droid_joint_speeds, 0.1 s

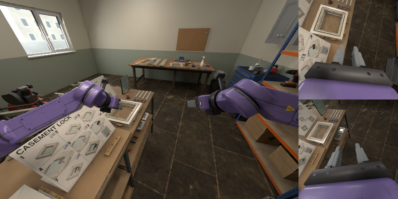R joints 166 57 46 125 73 66 37, 514 -194 1268, 78 13 -61, 17 -99 0, 44. L joints 104 57 100 113 48 92 19, 571 186 1202, 67 -14 -73, -21 -98 0, 28. Torso joints 784. Base. Head 2 32. Camera 140 4 1521, 85 2 -53, 3 -100 0

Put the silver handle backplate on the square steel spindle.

[0.00, 0.00, 0.00, 0.00, 0.00, 0.00, 0.00, 0.53, 0.00, 0.00, 0.00, 0.00, 0.00, 0.00, 0.00, 0.70, 0.000, 0.000, 0.000, 0.32, 0.00, 0.00]
